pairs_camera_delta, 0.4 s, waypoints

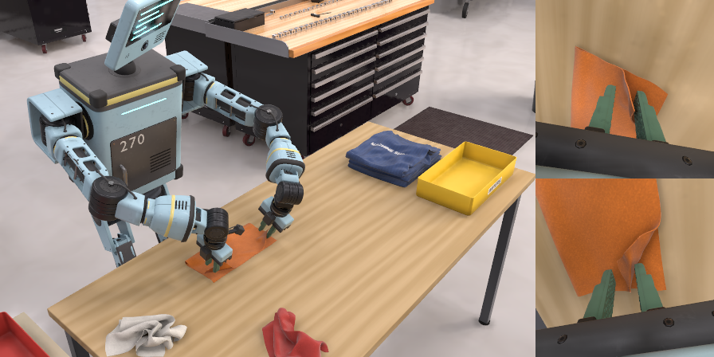R -174 271 1728, -13 68 72, 71 57 -41, 26. L -8 179 1873, -37 64 67, 66 69 -30, 24. Base. Camera 1138, -2 -86 -51

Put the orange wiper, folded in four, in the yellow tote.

R: position x=+39 y=+14 z=-33 rotation rx=-11.0 ry=+6.4 rz=-10.5 | L: position x=+39 y=+13 z=-35 rotation rx=-12.4 ry=+6.9 rz=-11.2 | base forward=+0 left=+0 turn_left=+0.0
